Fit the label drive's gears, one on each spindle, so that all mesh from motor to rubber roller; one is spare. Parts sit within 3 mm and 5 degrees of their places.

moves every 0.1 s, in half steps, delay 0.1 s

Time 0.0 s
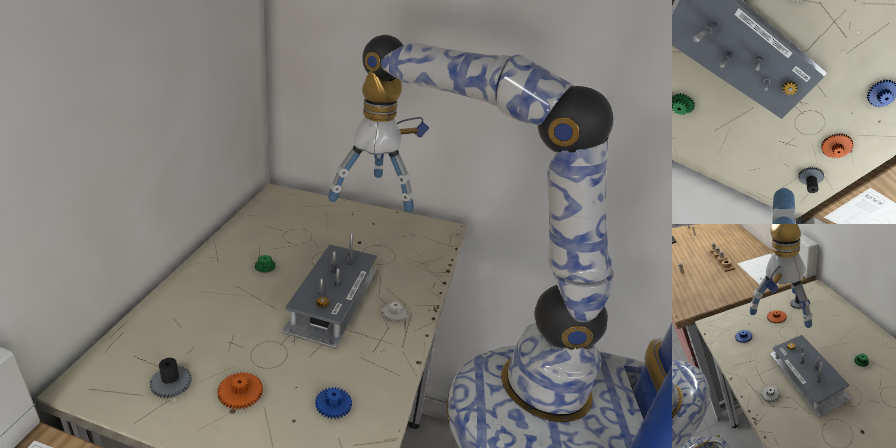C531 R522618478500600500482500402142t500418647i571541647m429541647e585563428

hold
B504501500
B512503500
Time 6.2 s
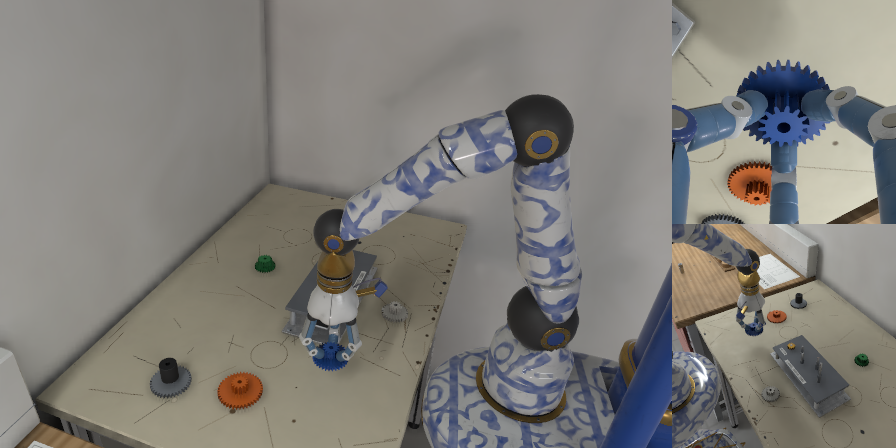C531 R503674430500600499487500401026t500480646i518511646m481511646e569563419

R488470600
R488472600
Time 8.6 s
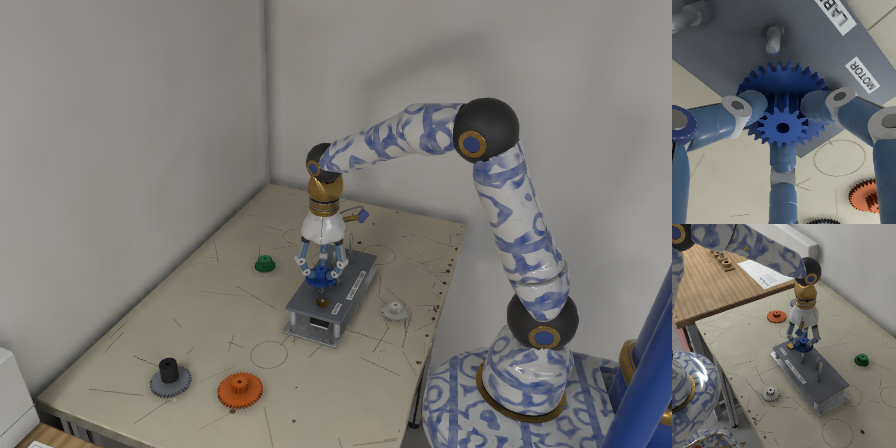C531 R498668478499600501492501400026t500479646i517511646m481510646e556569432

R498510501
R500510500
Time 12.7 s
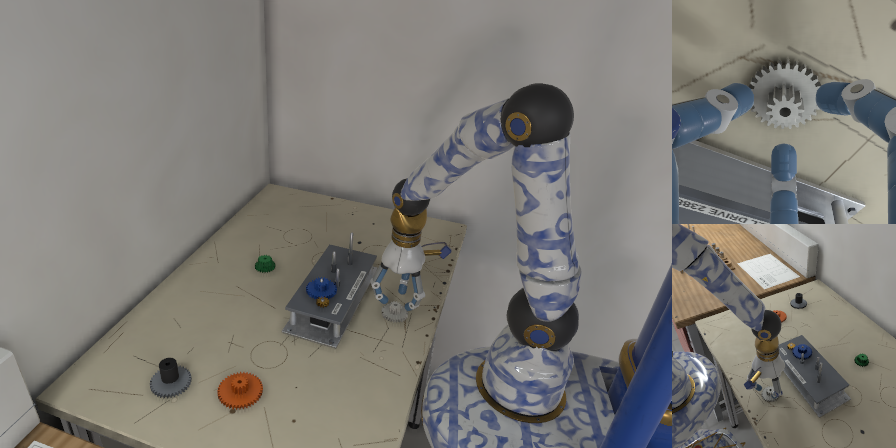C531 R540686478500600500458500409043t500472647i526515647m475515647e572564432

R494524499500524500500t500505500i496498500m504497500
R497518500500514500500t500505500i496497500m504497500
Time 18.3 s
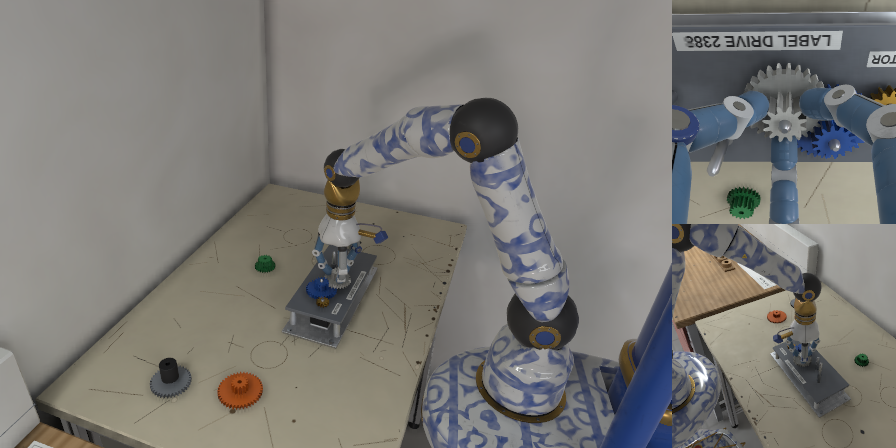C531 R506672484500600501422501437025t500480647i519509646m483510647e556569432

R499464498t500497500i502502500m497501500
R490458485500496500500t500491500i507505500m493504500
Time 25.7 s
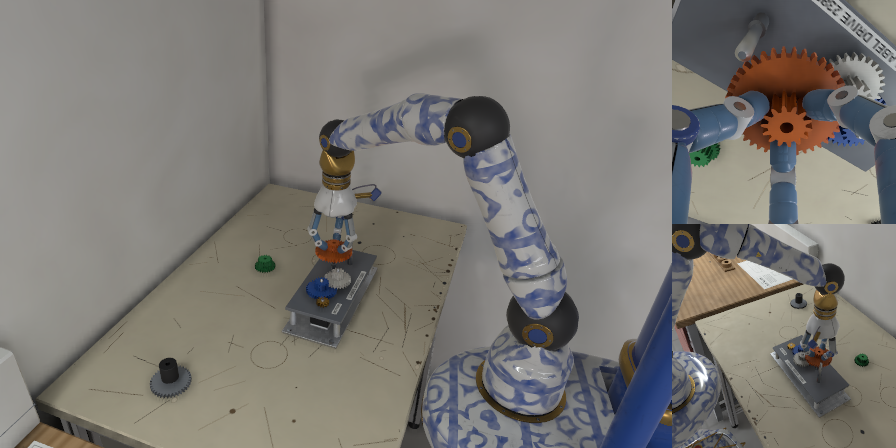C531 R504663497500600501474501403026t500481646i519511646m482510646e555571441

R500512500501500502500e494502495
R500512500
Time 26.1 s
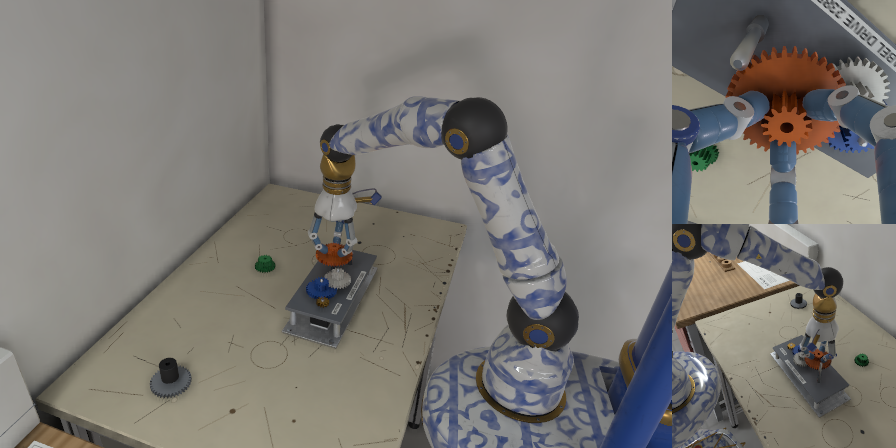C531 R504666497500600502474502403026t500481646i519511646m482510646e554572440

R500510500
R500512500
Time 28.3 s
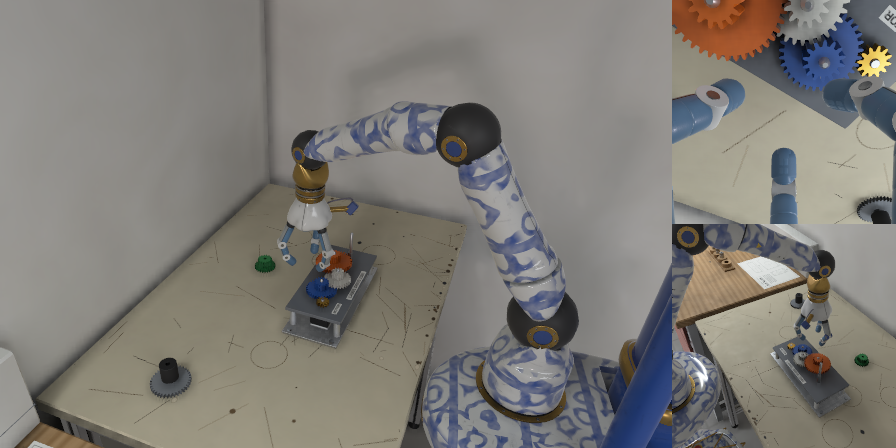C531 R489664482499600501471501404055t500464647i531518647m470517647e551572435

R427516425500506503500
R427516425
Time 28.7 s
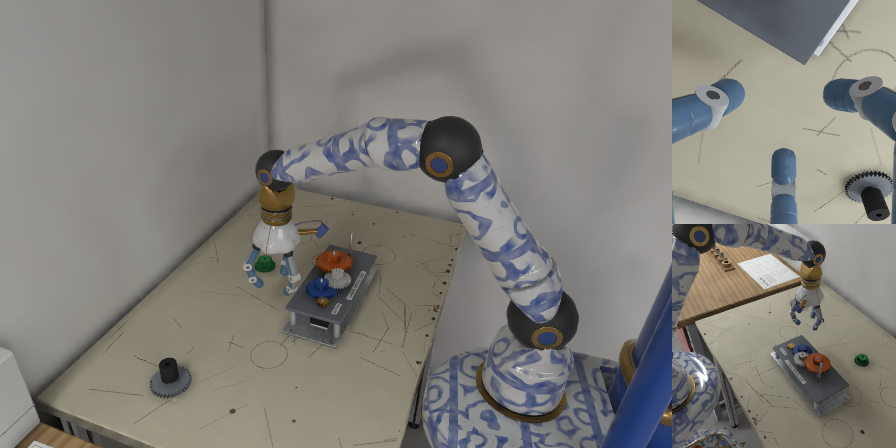C531 R473667466498600501467501406055t500464647i531518647m469518647e543576431

R427516425500506503500e456530470
R427516425500504503500e457534471
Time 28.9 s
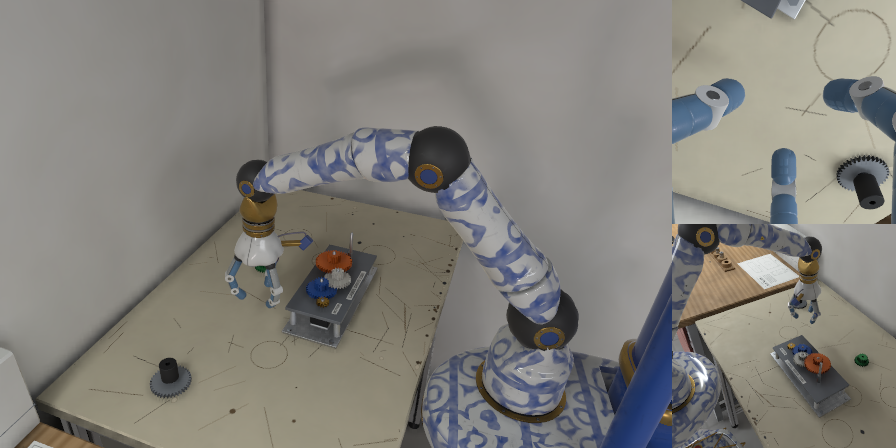C531 R463670456498600501464500407055t500464647i531518647m469518647e536581426

R427516425498504504500e457538474
R427516425498506504500
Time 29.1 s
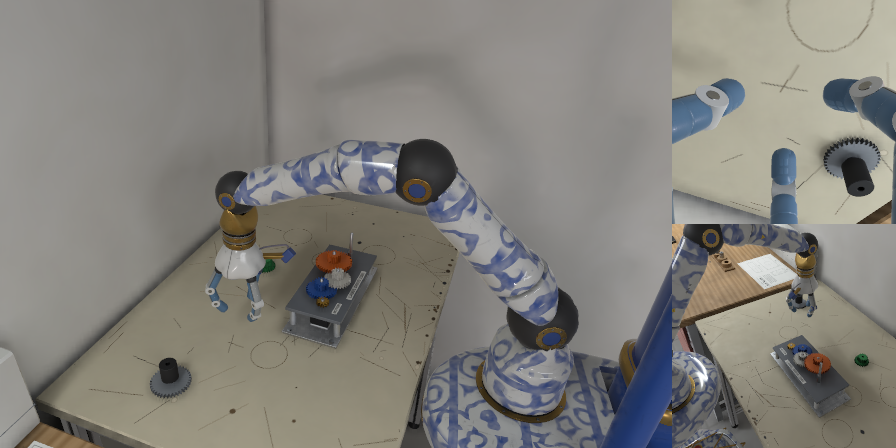C531 R457671450497600501463500407055t500464647i531518647m469518647e534583425

R428516426500506503500
R429516428500504503500
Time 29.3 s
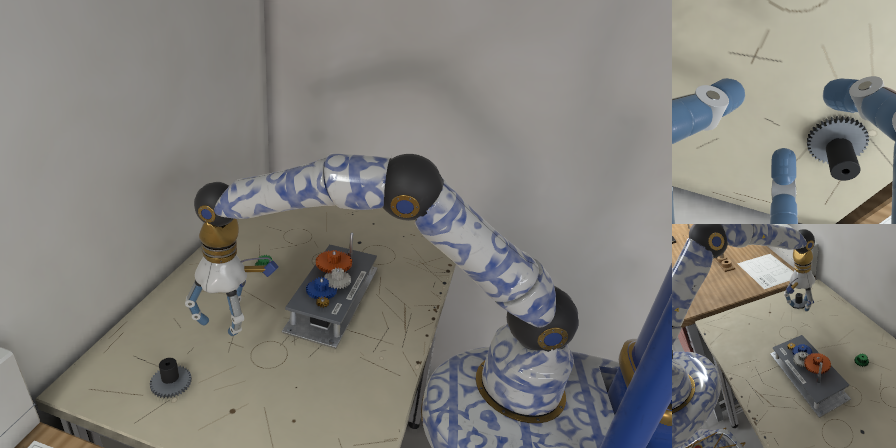C531 R450673442497600501461499408055t500464647i531518647m469518647e529587422

R431514431500504503500
R441512441500504503500
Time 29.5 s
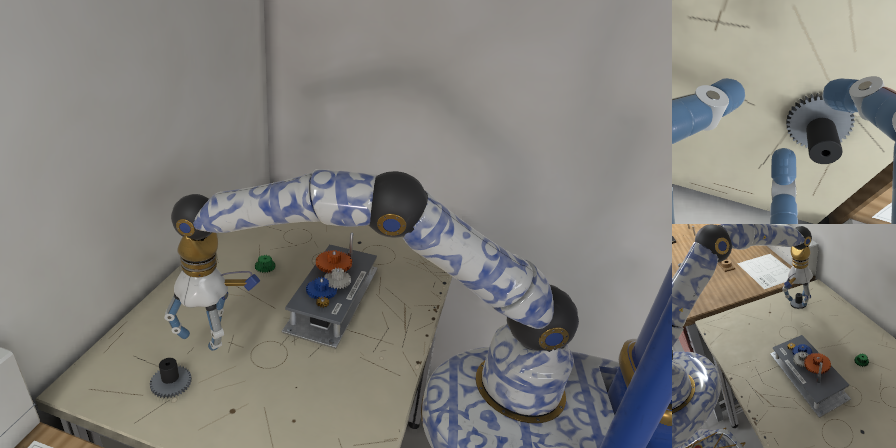C531 R441675432496600501459499409055t500464647i531518647m469518647e522596418

R452512450498504504500
R466508466
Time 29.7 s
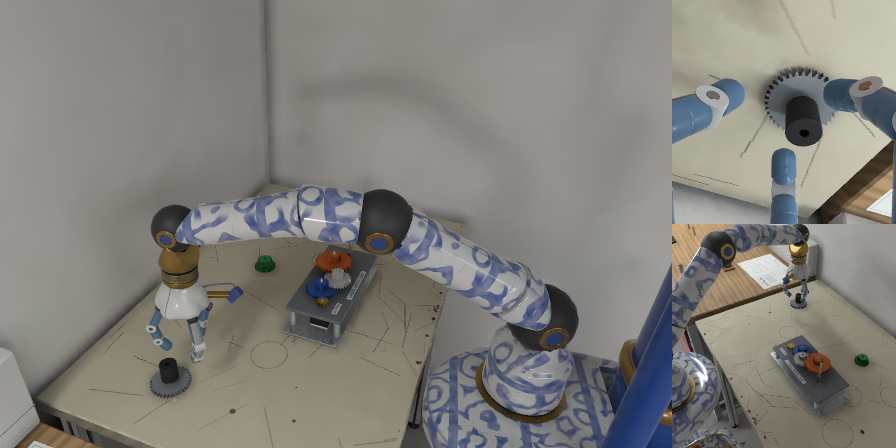C531 R435676427496600501458499409055t500464647i531518647m469518647e518602417

R477504477
R486502488
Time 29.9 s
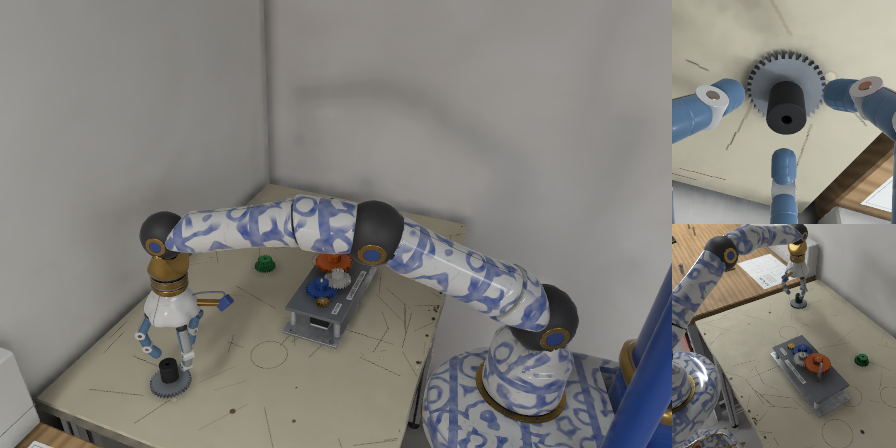C531 R433677424495600500457498410055t500464647i531518647m469518647e516605416

hold
hold
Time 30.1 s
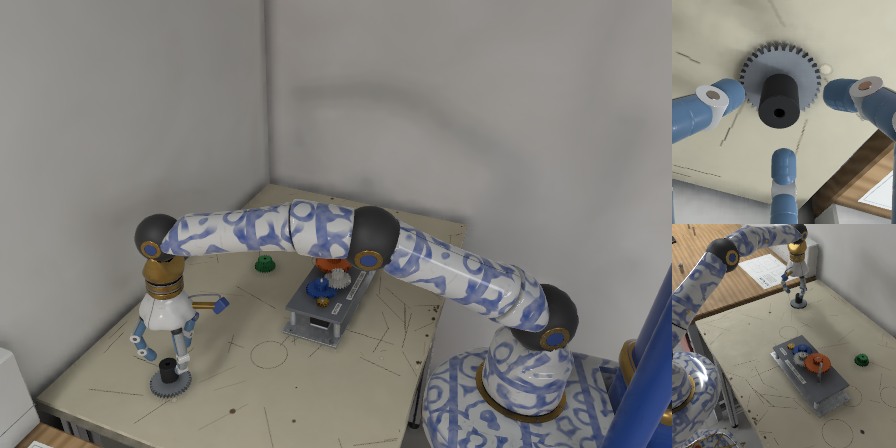C531 R432677424495600500457498410055t500464647i531518647m469518647e516606416

hold
R492514503t500505500i496497500m505497500
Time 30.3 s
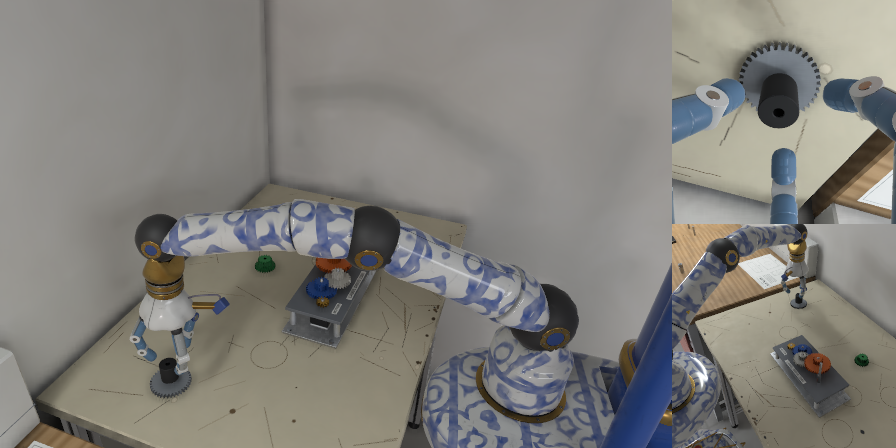C531 R432677424495600500457498410055t500464647i531518647m469518647e516606416

R485528503
R482536503t500505500i496497500m505497500
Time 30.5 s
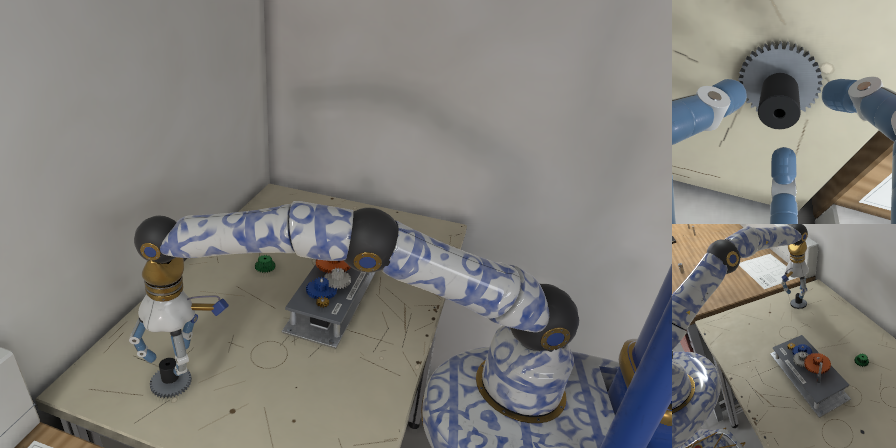C531 R430680424495600500457498410048t500468647i528516647m472516647e514609417

R487534502t500505500i495498500m505497500
R494528502t500505500i495498500m505497500
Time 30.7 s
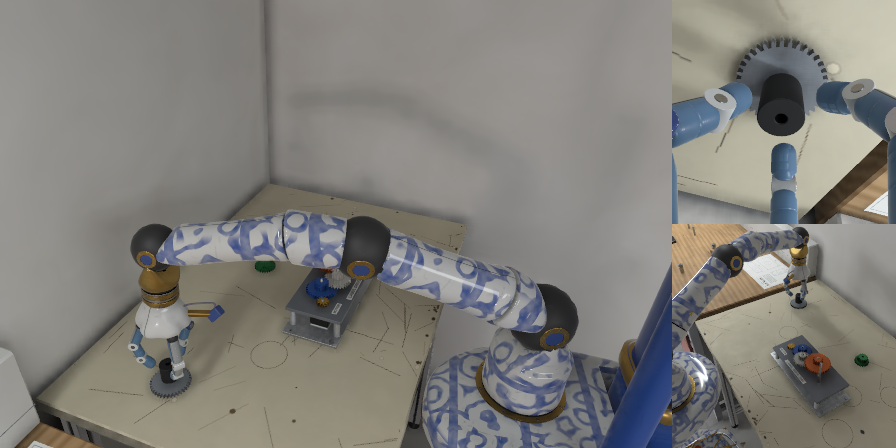C531 R429682424495600500457498410045t500470647i527515647m474515647e513611417

R498520501t500505500i495498500m505497500
R500510500t500505500i496497500m505497500
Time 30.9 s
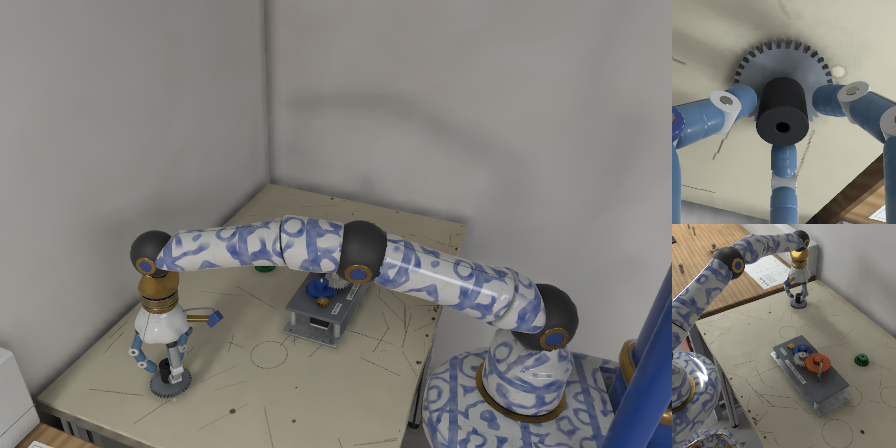C531 R429685424495600500457498410038t500473647i524514647m477513647e513613417

Rt500505500i496497500m505497500
Rt500505500i496497500m505497500
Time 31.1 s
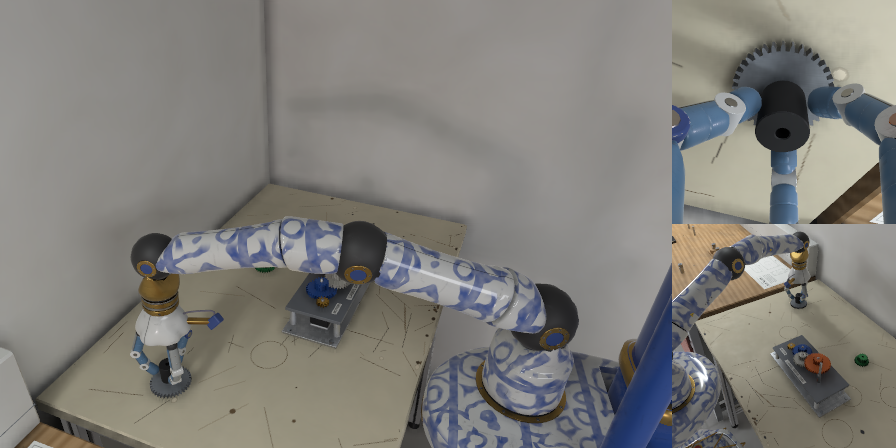C531 R429686424495600500457498410032t500476647i521512647m480511647e512613417

R502500499t500501500i495497500m501499500
Rt500503499i498499499m504498498
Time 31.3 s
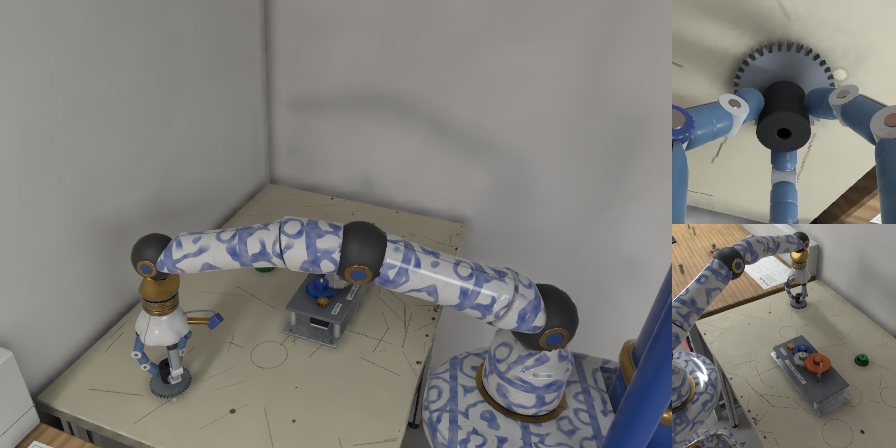C531 R429686424495600500457498410029t500477647i520511647m481511648e513613417

Rt500506497i494497497m508495496
Rt500509496i491495495m512493494
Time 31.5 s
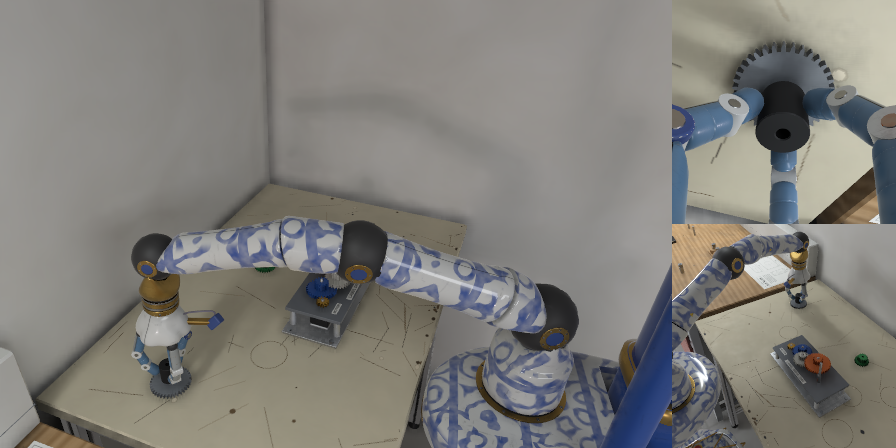C531 R429686424495600500457498410029t500477647i519511647m481511647e513613417

Rt500507497i492496496m509495496
R501496502
R503482505
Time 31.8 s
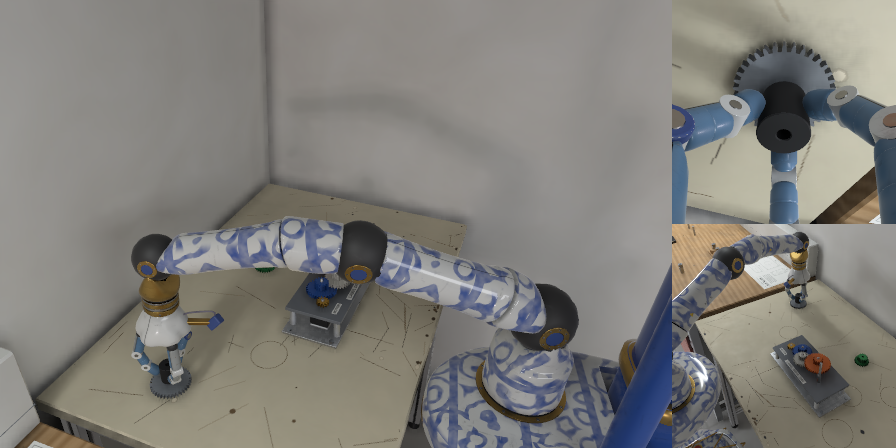C531 R429686424495600500457498410027t500478646i519511646m482511647e513613417

R510466510
R530458528500502500500
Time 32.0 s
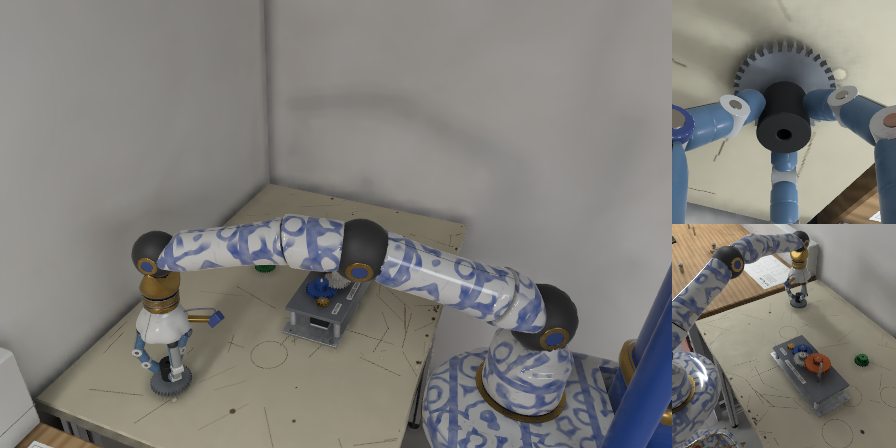C531 R429684425495600500457498410027t500478646i519511646m482511647e513612417

R551460547
R567460563t500508497i491494496m510493495
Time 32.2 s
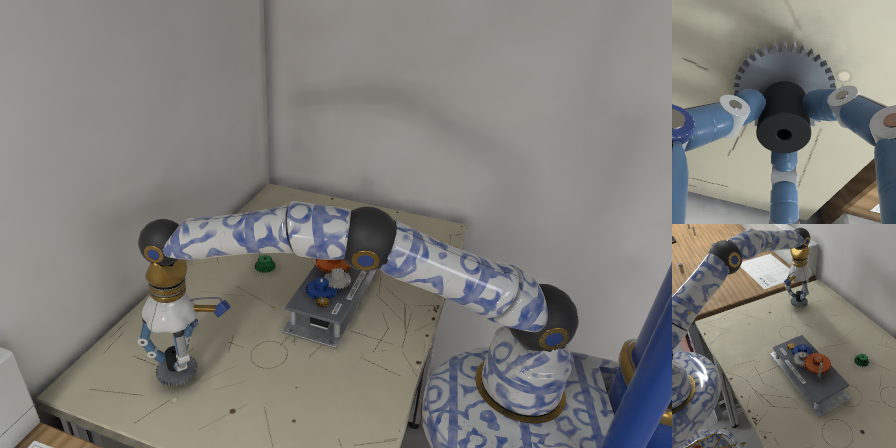C531 R435679430494600500457498410027t500478646i519511646m482511647e518603419

R574460570502502499500i490494496m511493495e554420513
R578462575t500509496i489494495m512492494e555428515
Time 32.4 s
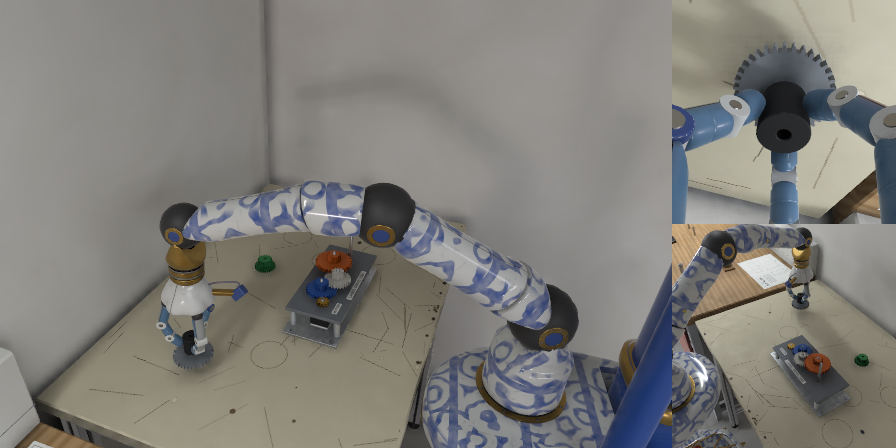C531 R440676435494600500457497410027t500478646i519511646m482511647e521598420

R579462574e556438519
R579462574499502498500e553446523
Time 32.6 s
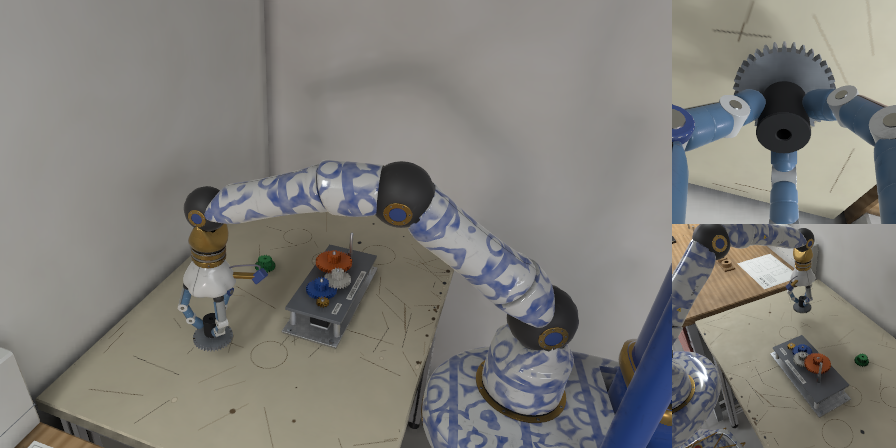C531 R451671445494600501456498410027t500478646i519511646m482510647e530587422

R578462575t500509497
R578462575500502497500
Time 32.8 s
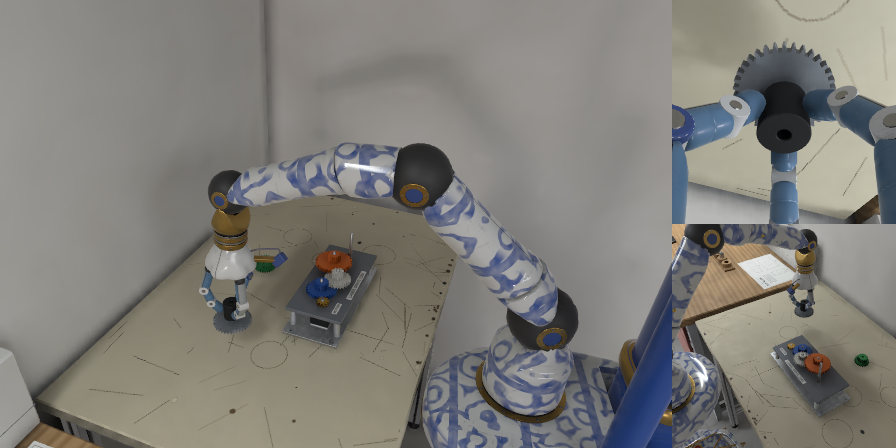C531 R459667453494600500455497411027t500478646i519511646m482510647e536581425

R578462575
R577462573500502497500
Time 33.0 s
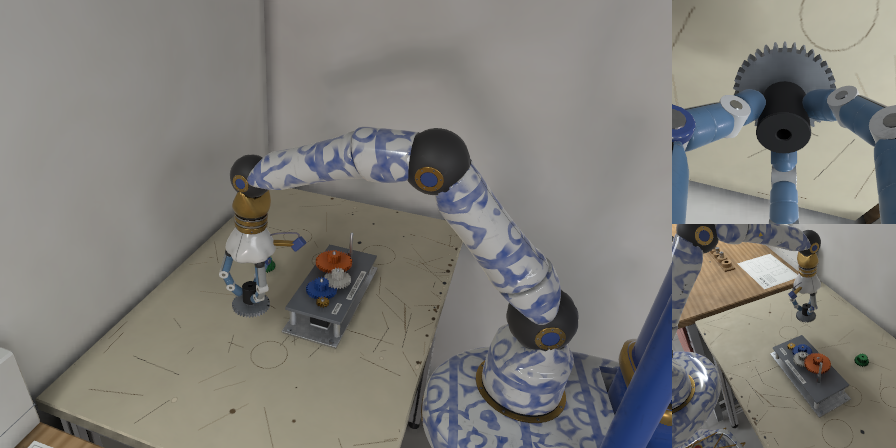C531 R465664459494600500455498411027t500478647i519511646m482510647e539579426

R578462575
R578462575500502500500
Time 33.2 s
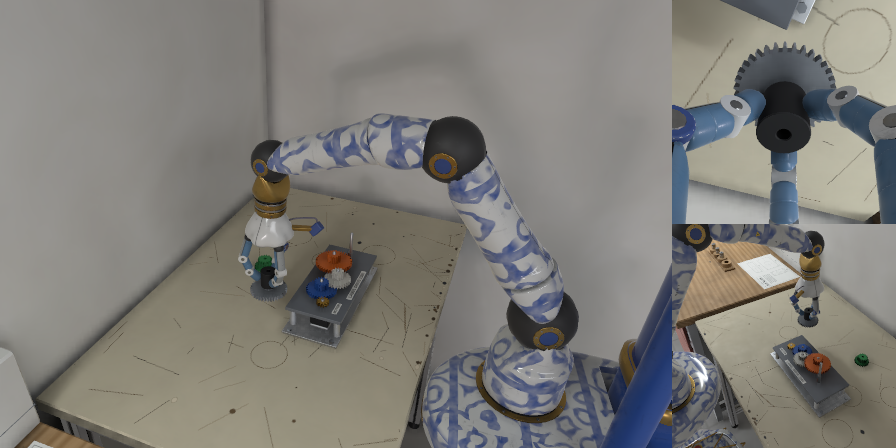C531 R475659468494600500454498411027t500478647i519511646m482510647e547574430

R579462574500502500500
R578462572
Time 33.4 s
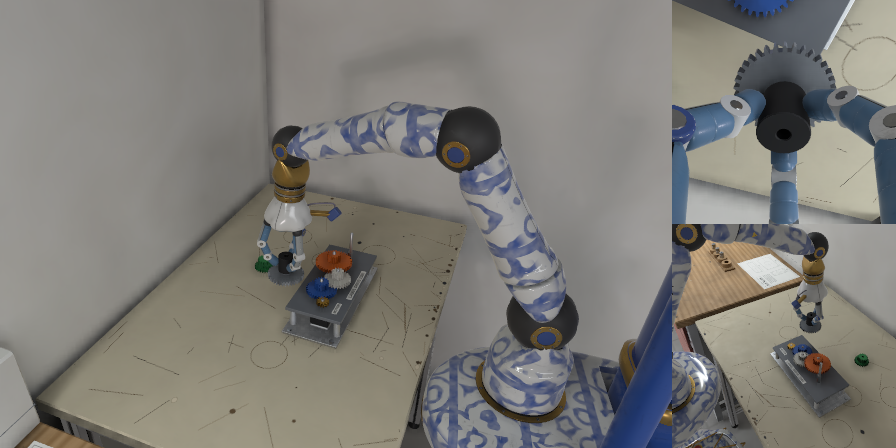C531 R484655476494600500454497411027t500478647i519511646m482510647e552571432

R577462573500502497500
R578462575
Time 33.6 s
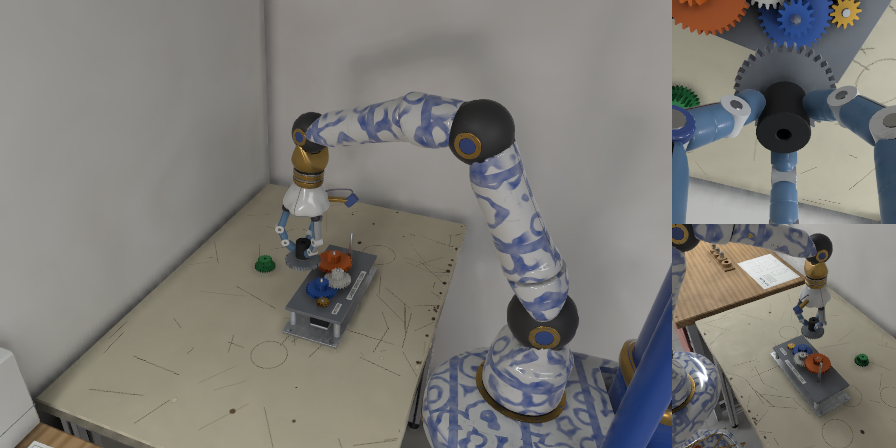C531 R492651484494600500453498412027t500478647i519511646m482510647e557569433

R577464573
R574466570500502500500
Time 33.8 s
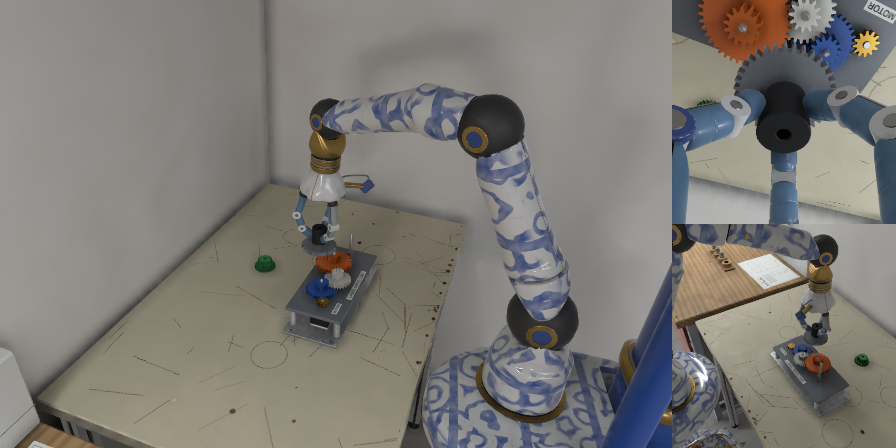C531 R500648492494600500453498412027t500478647i519511646m482510647e560568435

R569472566
R558486554502502499500
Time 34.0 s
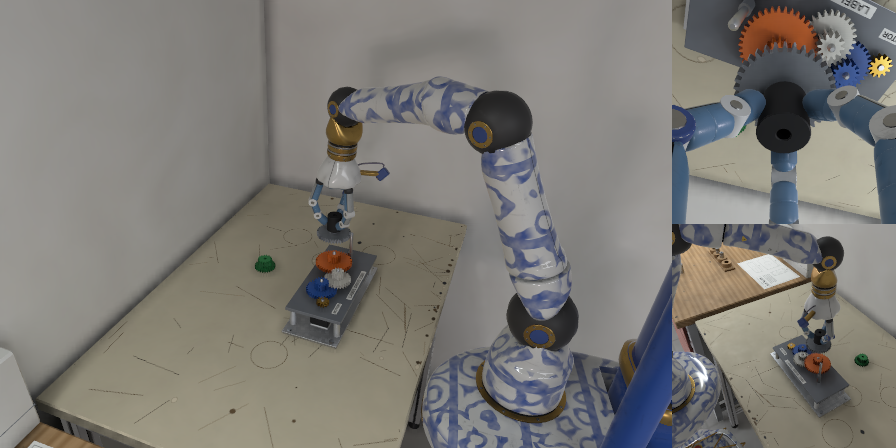C531 R507645499494600500452497412027t500478647i519511646m482510647e563567437

R545504542500502497500
R526520526
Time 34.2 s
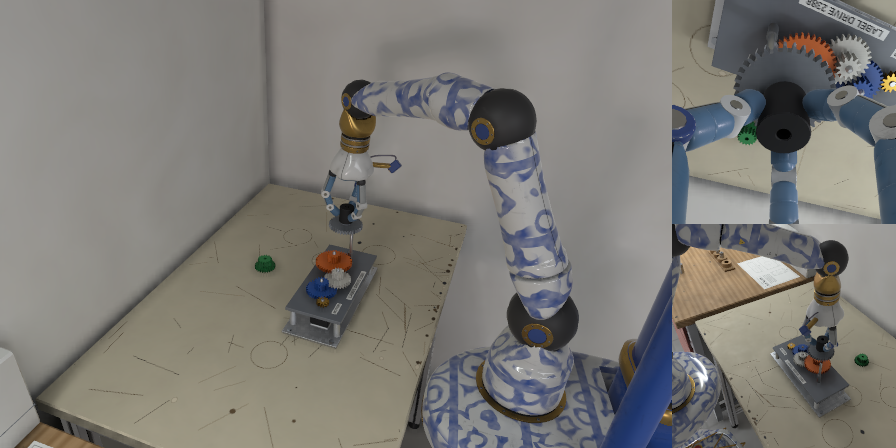C531 R511644503494600501452498412027t500478647i519511646m482510647e563567438

R511526512
R502516503
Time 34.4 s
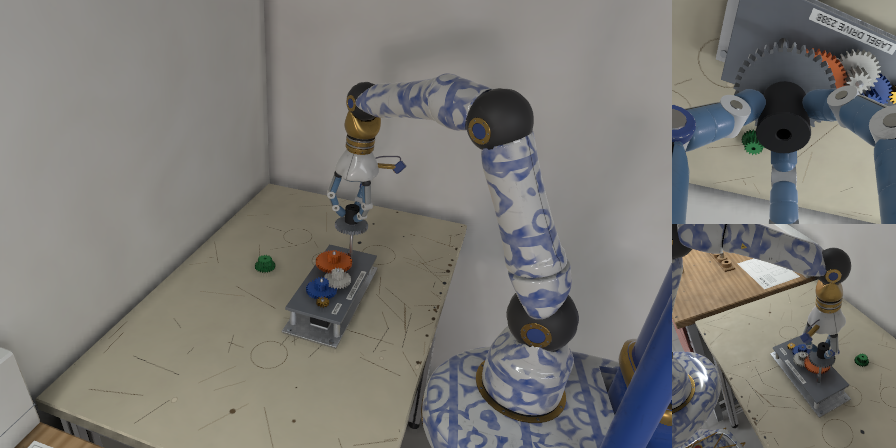C531 R514648505495600500451498413027t500478647i519511646m482510647e563568440

hold
hold
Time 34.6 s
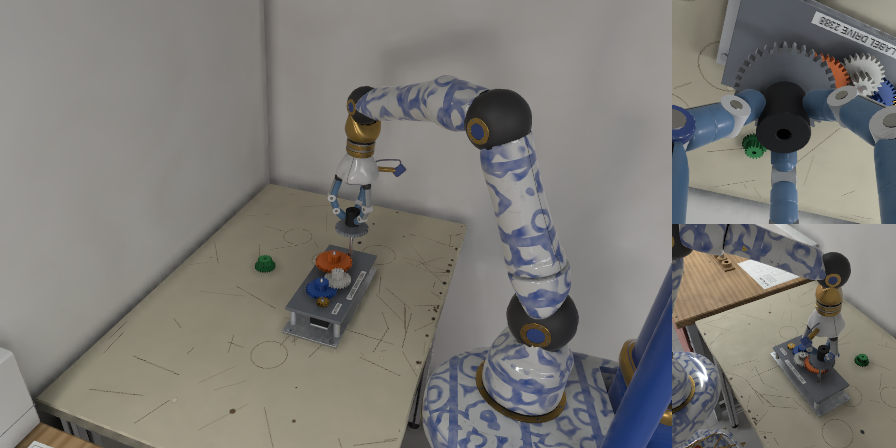C531 R514648505495600501451498413027t500478647i519511646m482510647e563568440

R499500498
R499504498503500500500
R500506500
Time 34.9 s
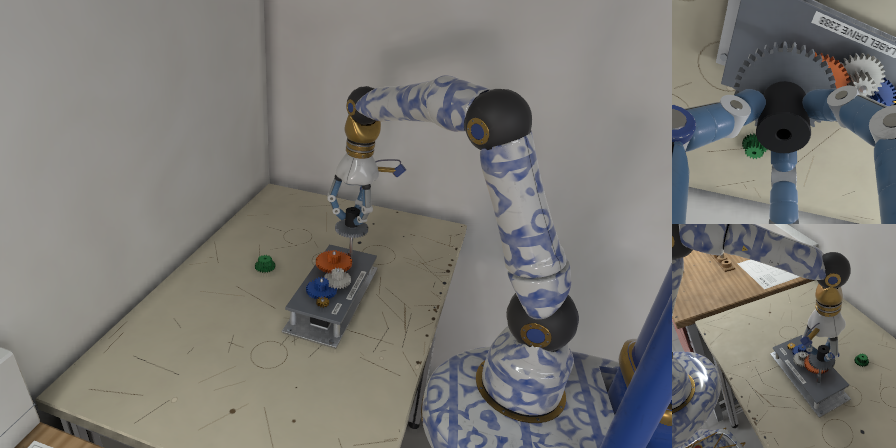C531 R514648505495600501451498413027t500478647i519511646m482510647e563568440

R500508500502498499500
R501510502
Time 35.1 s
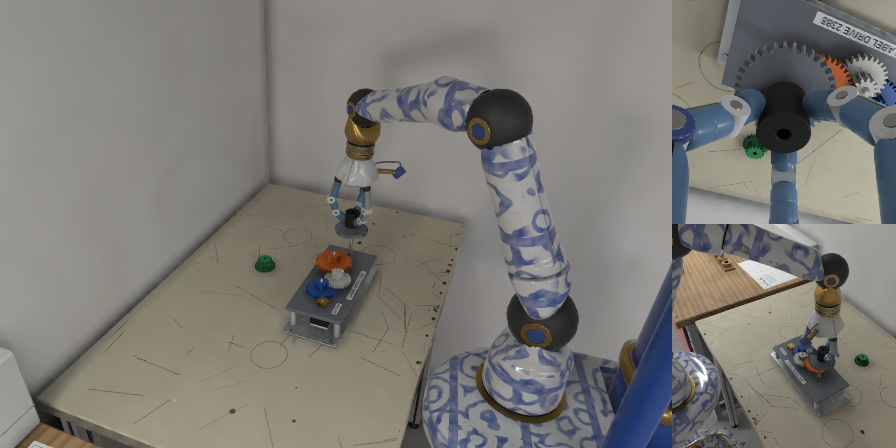C531 R514650505495600502452499412027t500478647i519511646m482510647e563568439

R500512500
R500510500
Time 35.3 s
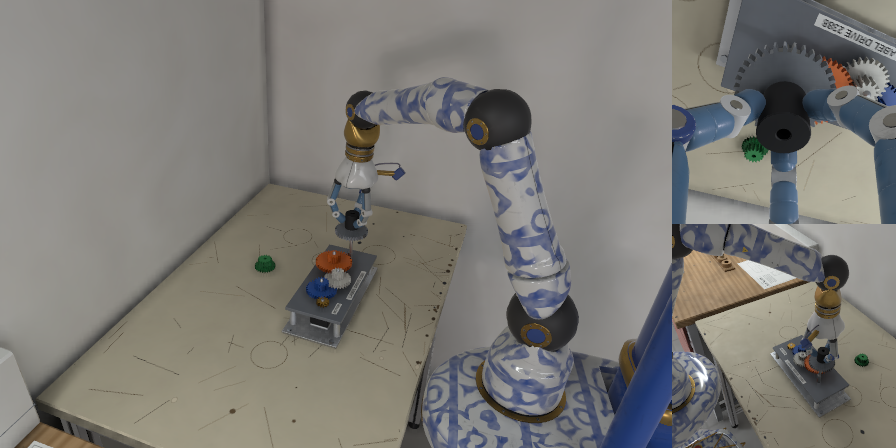C531 R514651505495600502452499412027t500478647i519511646m482510647e562568439

R500510500
R500512500
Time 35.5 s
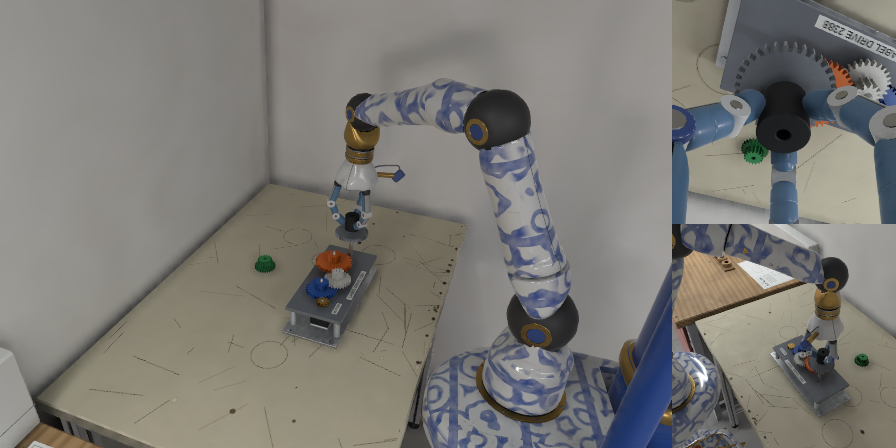C531 R514652505495600502452499412027t500478647i519511646m482510647e562568440

R500512500e490502497
R500510500
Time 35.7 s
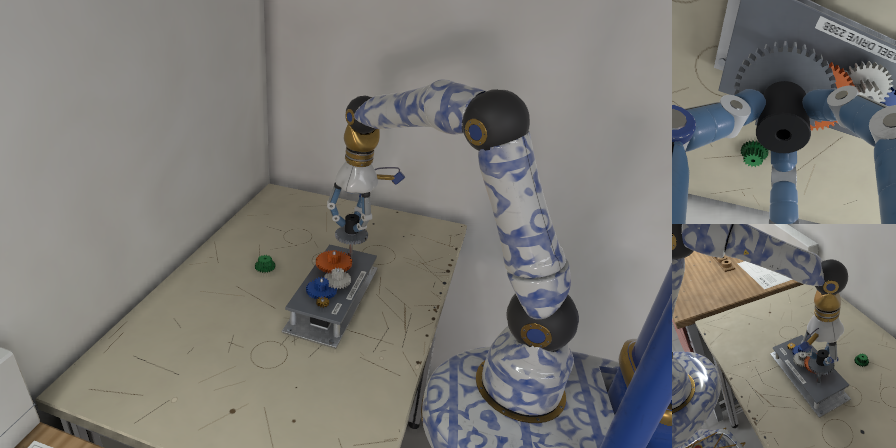C531 R514654505496600502452499412027t500478647i519511646m482510647e561568440

R497510500
R500510500
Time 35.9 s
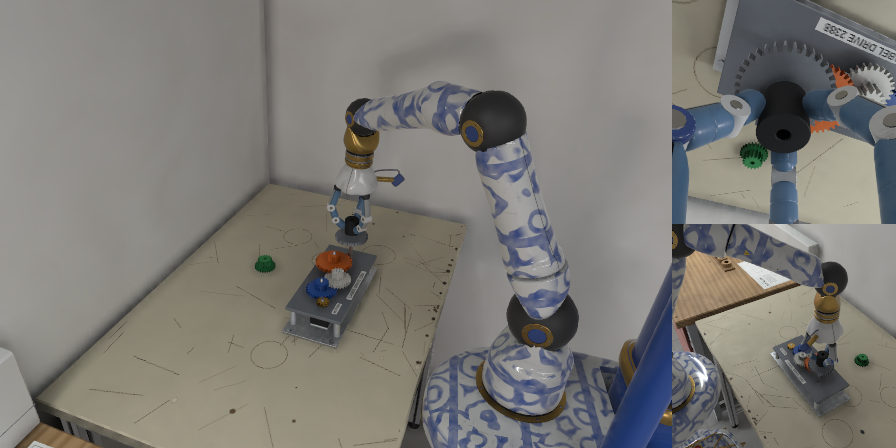C531 R514655505495600502452499412027t500478647i519511646m482510647e561569440

R500510500
R500510500
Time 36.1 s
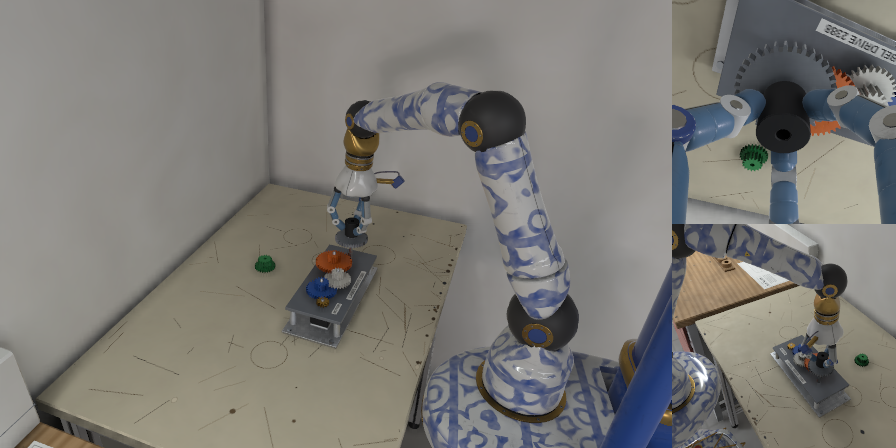C531 R514656505495600502452499412027t500478647i519511646m482510647e560569440

R498510501
R498512501
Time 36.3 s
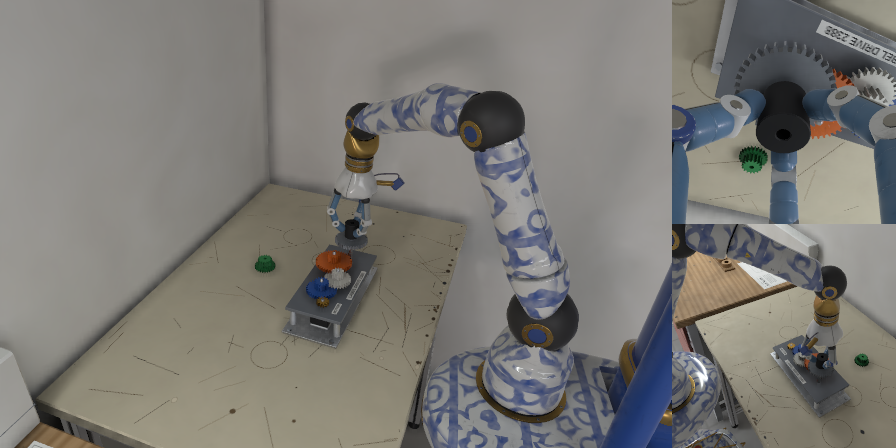C531 R514657505496600502452499412027t500478647i519511646m482510647e560569440

R500512500
R500512500
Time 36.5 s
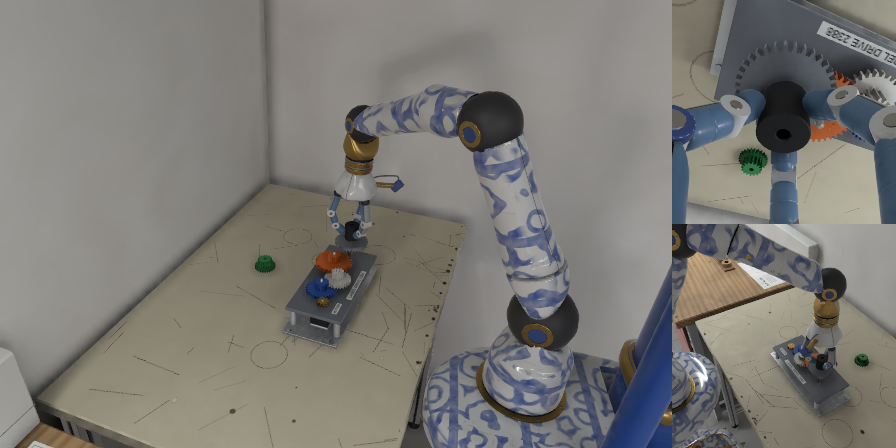C531 R514658505495600502452499412027t500478647i519511646m482510647e560569440

R498510501
R498510501
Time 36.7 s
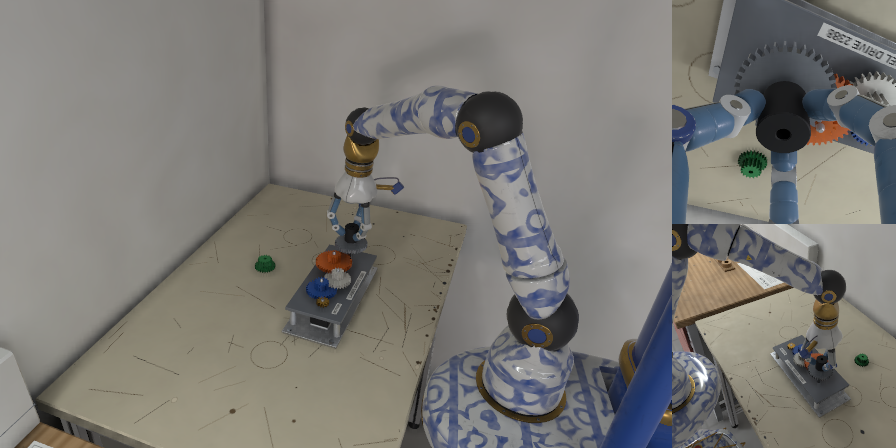C531 R514659505496600502452499412027t500478647i519511646m482510647e559569440

R498512501
R498512501
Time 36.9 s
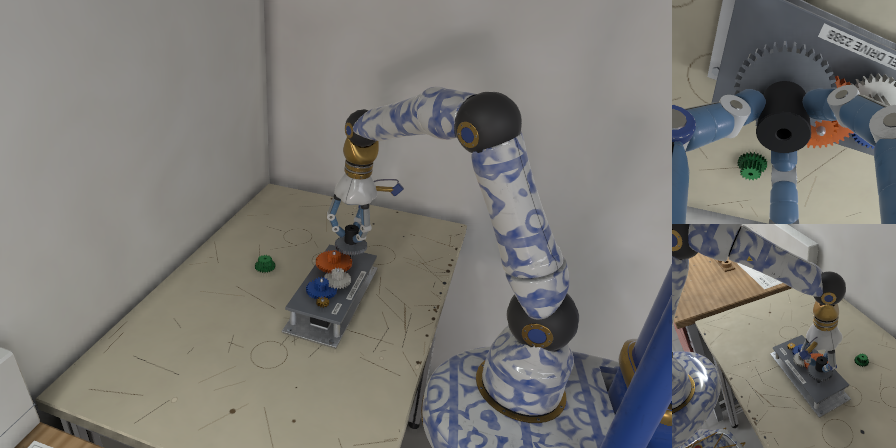C531 R514660505495600502452499412027t500478647i519511646m482510647e559569440

R500510500
R500510500
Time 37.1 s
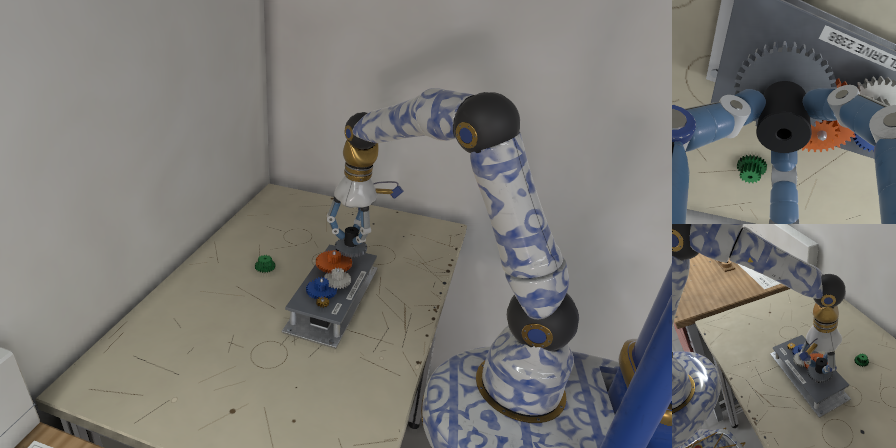C531 R514662505495600502452499412027t500478647i519511646m482510647e559570441

R498512501
R498510501
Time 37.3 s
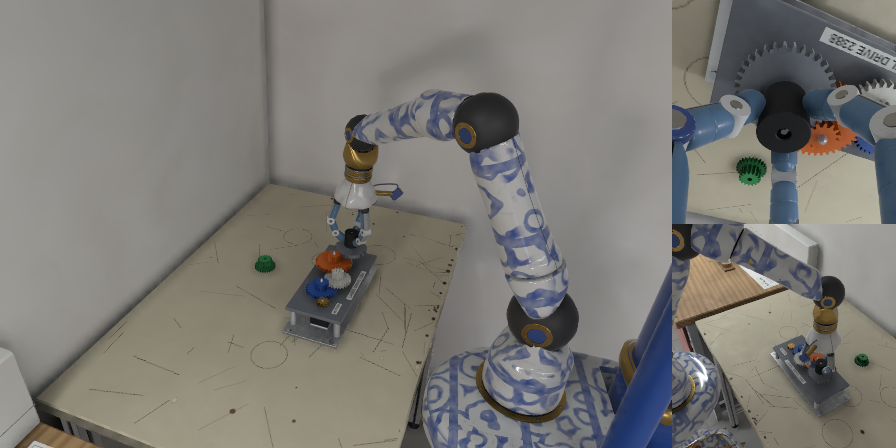C531 R514663505495600502452499412027t500478647i519511646m482510647e558570441

hold
Rt500509496i489494495m510492495
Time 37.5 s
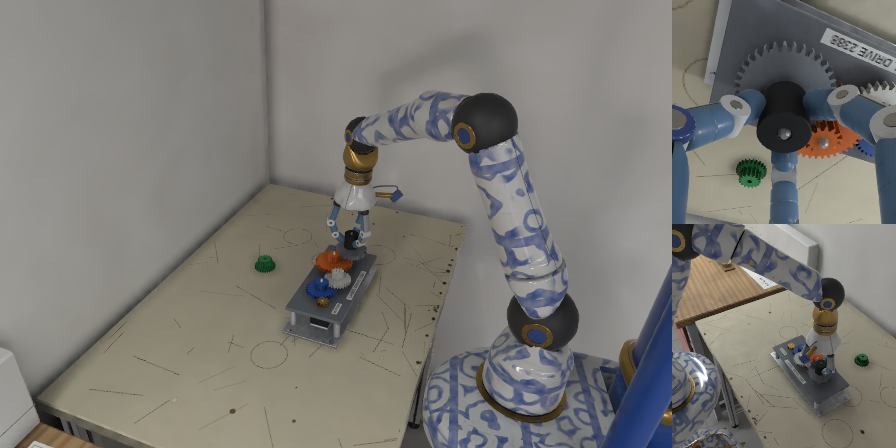C531 R514664505495600502452499412027t500478646i519511646m482510647e558570441

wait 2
Rt500505498i494497498m505496498
Rt500500501i499500500m501500500
R500498500t500499500i501500500m499500500
R500494500t500498500i501501500m498501500
